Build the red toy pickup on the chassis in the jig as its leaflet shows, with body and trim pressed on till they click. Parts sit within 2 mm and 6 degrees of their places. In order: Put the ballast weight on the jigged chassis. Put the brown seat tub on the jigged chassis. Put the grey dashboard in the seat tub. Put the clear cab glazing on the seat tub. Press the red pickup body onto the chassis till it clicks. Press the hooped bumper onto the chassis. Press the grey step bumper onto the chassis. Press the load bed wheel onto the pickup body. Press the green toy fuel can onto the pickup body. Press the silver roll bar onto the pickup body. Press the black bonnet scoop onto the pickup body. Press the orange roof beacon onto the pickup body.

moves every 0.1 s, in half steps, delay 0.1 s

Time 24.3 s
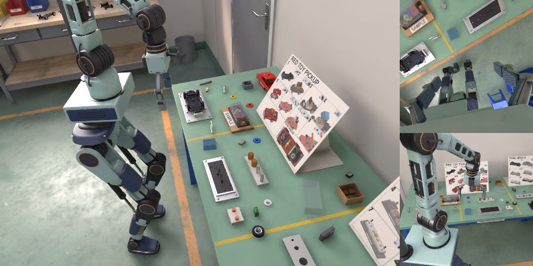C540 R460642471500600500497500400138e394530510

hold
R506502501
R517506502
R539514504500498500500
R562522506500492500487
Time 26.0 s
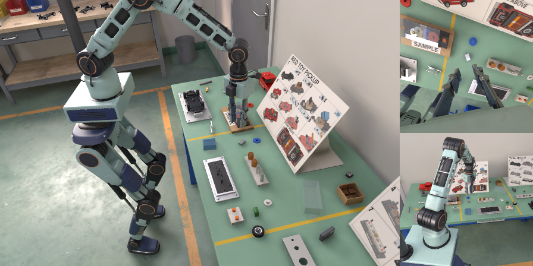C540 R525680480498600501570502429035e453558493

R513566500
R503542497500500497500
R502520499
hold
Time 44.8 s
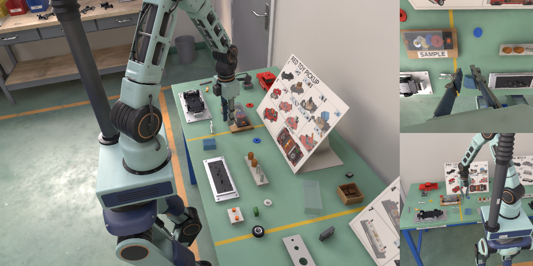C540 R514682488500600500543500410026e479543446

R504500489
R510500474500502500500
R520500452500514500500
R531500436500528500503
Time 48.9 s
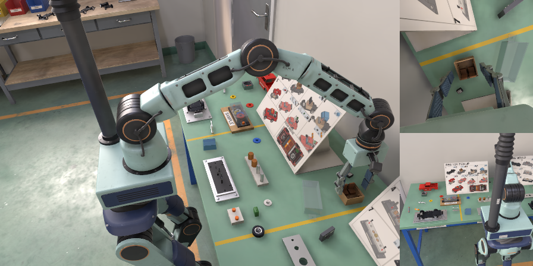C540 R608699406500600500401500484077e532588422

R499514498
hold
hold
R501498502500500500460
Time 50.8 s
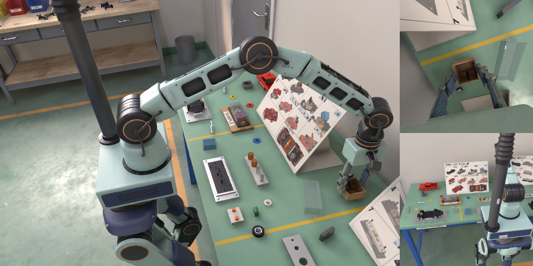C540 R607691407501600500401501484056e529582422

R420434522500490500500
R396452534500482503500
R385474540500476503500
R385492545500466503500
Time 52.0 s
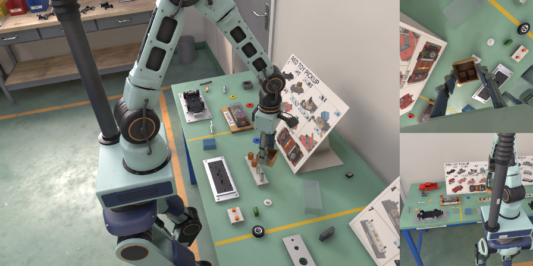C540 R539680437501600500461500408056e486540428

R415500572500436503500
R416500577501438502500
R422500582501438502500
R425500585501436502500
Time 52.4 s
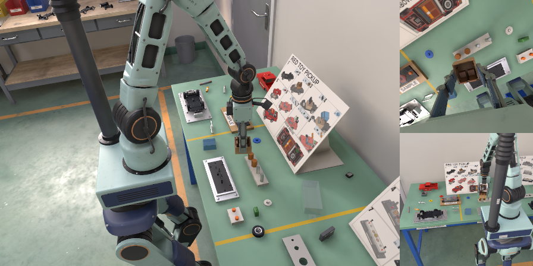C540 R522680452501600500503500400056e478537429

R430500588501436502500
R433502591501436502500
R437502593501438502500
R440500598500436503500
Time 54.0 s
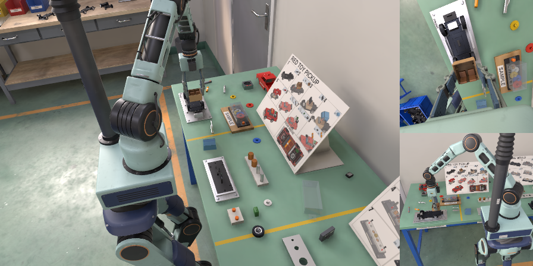C540 R478681544500600498598500518056e475559471

R493542568
R498540535
R502530512
R502514499
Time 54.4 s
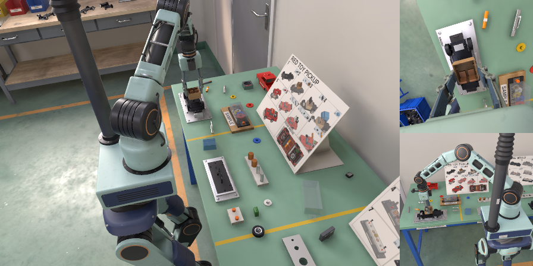C540 R476688557500600499598501521056e475572482

hold
R500500500
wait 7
R496504501
R493506501
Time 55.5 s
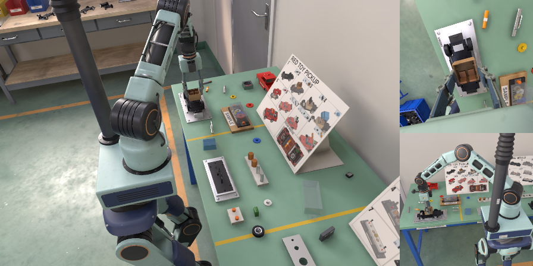C540 R476690557500600500598500521056e475573483

R491506502
R494504502
R498506501
R500508500
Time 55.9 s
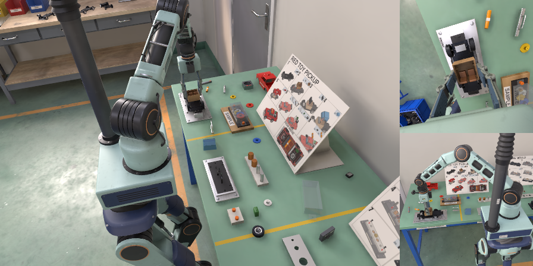C540 R475691557500600500598500521056e474573483

R500510500
R500510500
R500508500
R500508500
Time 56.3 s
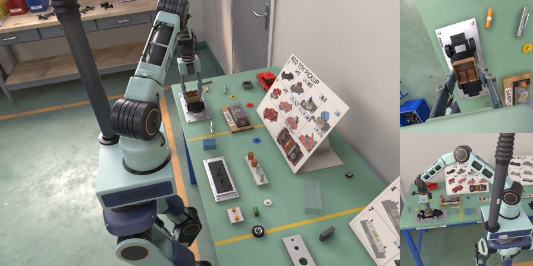C540 R474693557500600500598500521056e474574484

R500510500
R500508500
hold
hold
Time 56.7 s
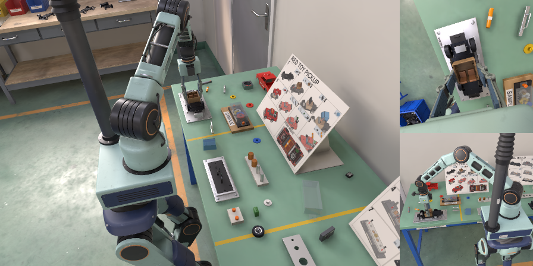C540 R474694557499600500598500521056e474575484

R500504500499500498513
R500502500
hold
hold
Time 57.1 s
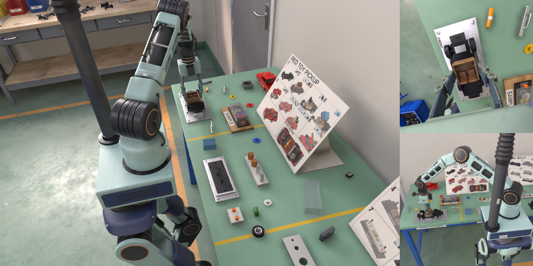C540 R474695557500600500598500521070e474575484

hold
hold
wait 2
R500488500
R500474497
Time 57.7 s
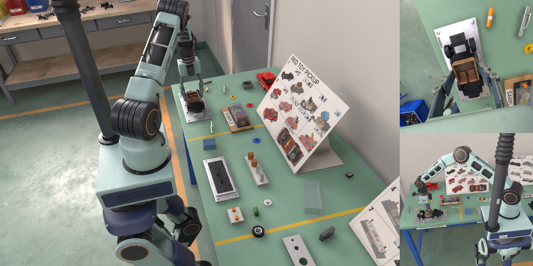C540 R474694557500600500598500521070e474575484

R505452491
R512438477
R531448443
R547470410
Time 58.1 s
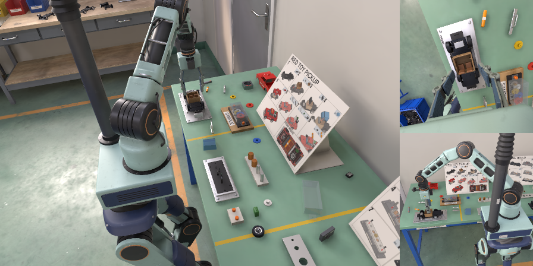C540 R477683553500600500598500521070e474569480

R558488394498498501500
R558498391498496501500
R559502389498496501500
R559500389498496501500
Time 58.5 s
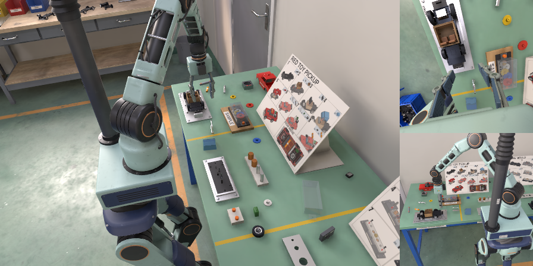C540 R490681531500600501597500523070e480556465

R558500391497494500500
R558502391497494500497
R556502392498494501500
R558502391498494501500
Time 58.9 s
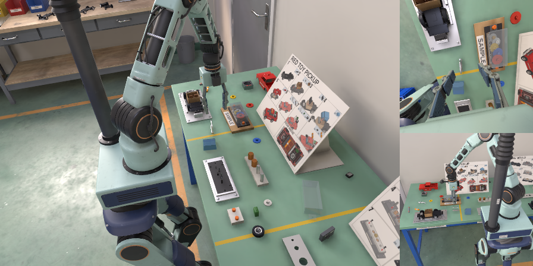C540 R503682507500600501596500527067e485548450

R556500392497494500500
R556502392497492500500
R558502391500492500500
R556502392500494500500
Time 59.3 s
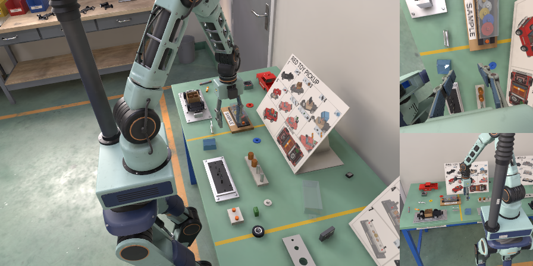C540 R517682482500600500594500533067e488544436

R558500394497494500500
R558500394497494500500
R556502392497494500500
R558502391499492498500
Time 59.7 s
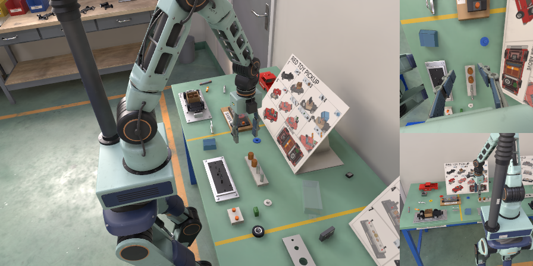C540 R530682459500600500593500537067e491542423

R558502391500492500500
R558502391498494501500
R558502394497494500500
R558502394499492498500
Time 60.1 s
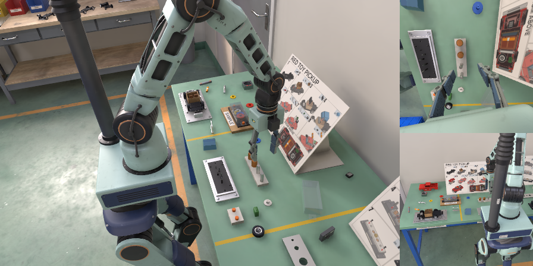C540 R543683435499600500591501542067e495543411

R558500391499492498500
R556502392499494498500
R559502392499494498500
R556502392
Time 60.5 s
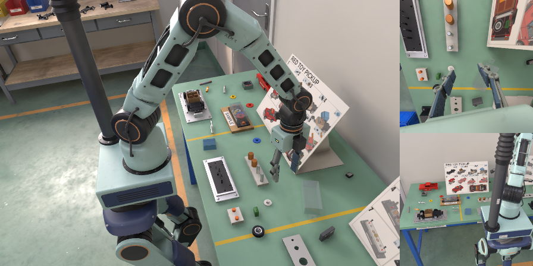C540 R557683411500600501588500547067e499547398

R558502391497496500500
R559502392497496500500
R559504392
R556510395499498498500
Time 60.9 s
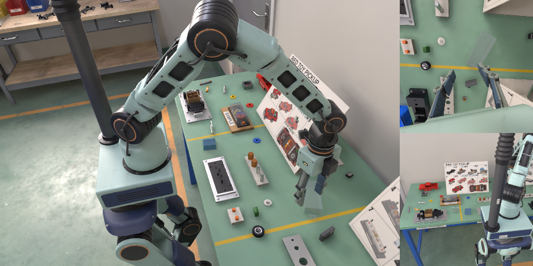C540 R570683387499600500587501550067e504554386

R544526415
R532538441
R517536470499500498500
R506528492
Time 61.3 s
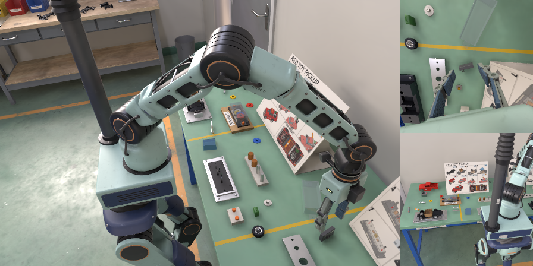C540 R579689371499600500586501551067e510564376

R501516502
hold
hold
hold
hold
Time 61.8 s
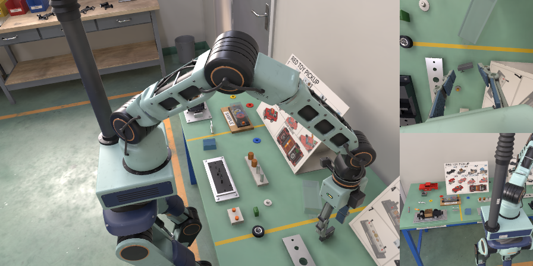C540 R580692370500600500586500551067e512567376

R498506501
R497512500
R496522501
R496526501
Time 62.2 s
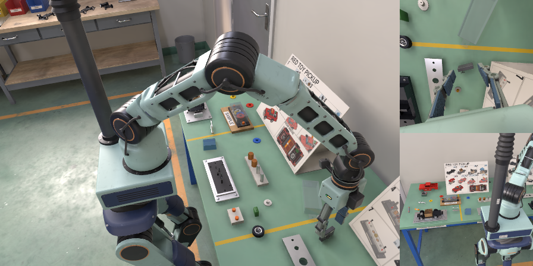C540 R579694370500600500586500551067e512567376

R497524500
R499516498
R500506500
hold
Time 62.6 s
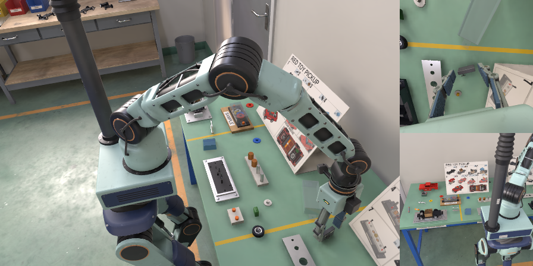C540 R579698370500600500586500551067e514569375

R500500500500500500460
R500500500500500500460
R500500500500500500460
R500500500500500500460
